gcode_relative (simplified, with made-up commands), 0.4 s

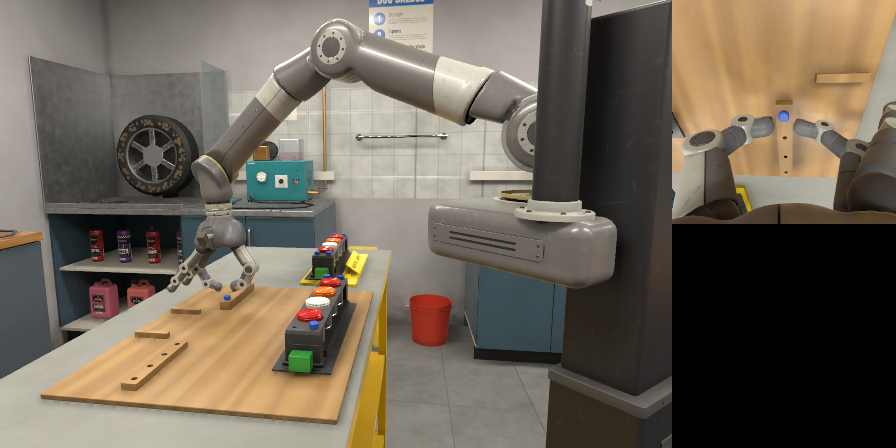R 637 332 54, -4 -3 -100, 73 68 -5, 23, tips 0 -24 158, 30 125 157, 0 22 160, -30 125 157. Base. Camera -388 689 369, 83 -54 -15, -55 -84 -1

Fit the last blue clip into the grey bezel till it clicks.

G91 G1 X-0.6 Y0.1 Z-11.5 A-0.1 B-0.5 C-0.5 S20.8
M100 (thumb) 0.0 1.9 0.0
M100 (middle) 0.0 -2.7 0.0
